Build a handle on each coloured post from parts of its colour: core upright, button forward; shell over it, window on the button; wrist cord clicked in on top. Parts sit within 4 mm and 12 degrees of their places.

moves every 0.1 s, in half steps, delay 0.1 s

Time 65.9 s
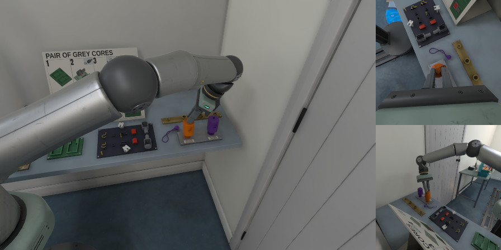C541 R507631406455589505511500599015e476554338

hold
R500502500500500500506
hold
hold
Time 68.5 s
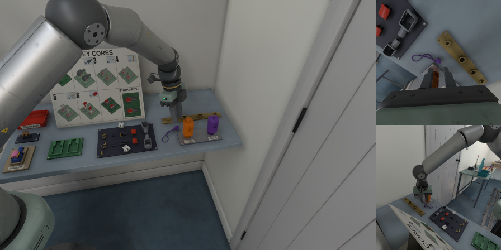C541 R497642417519597485545505589026e451535359

hold
hold
hold
R501508498501502498500
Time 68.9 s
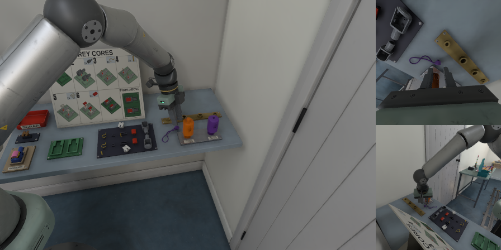C541 R497644417524596484546503589026e450535361

R504518498
R505524496
R506526495
R506524495500502500500
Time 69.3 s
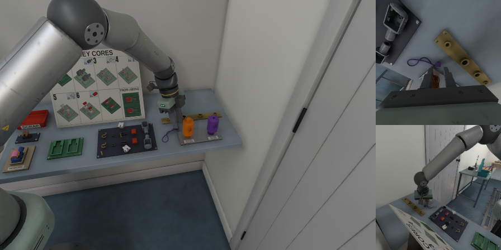C541 R498648417524596485547502588026e450537362

R504518498
R503510500
hold
hold
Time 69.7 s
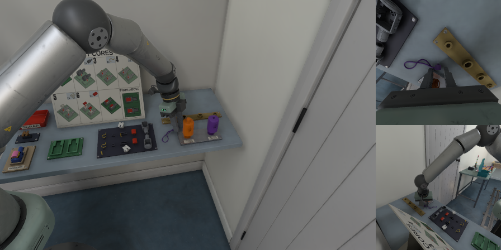C541 R499651416524596484548502588026e452539363

R498500499500500500474
hold
hold
hold
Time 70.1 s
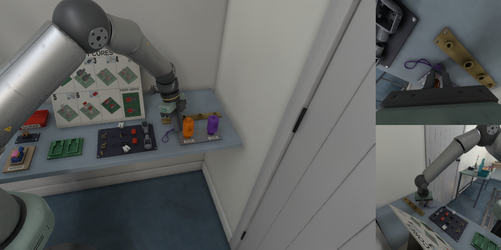C541 R499651416524596484548502588015e452539363

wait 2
R499482502
R498464503
R498448506498500496500e491478489
R501436508495502494500
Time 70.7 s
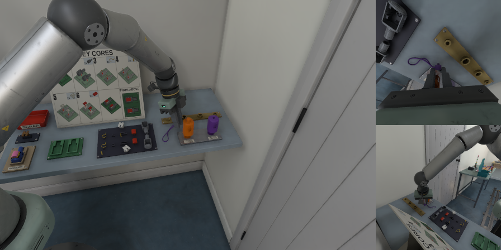C541 R499648416524596484548502588015e451537362

R508432513489506487500
R514436518484508481500
R523446517480510476500
R531456512480510473500
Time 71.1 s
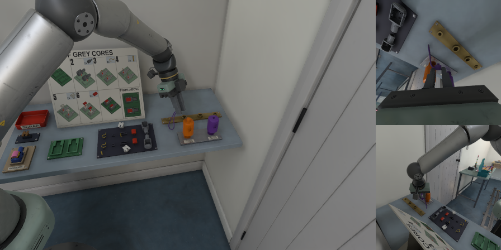C541 R500633419532592476551504586015e446534364

R541466508480508473500
R553476502481508471500
R562486496481508471500
R566490491483508473500
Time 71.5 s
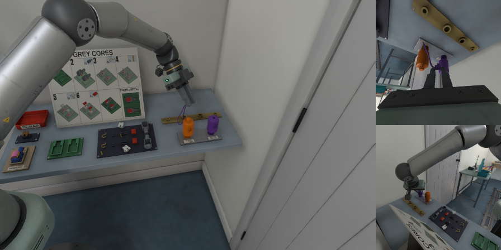C541 R510625421548579461559505581015e442540373

R565492483484508474500
R558494475486506475500
R551498468487504478500
R544500463489504482500
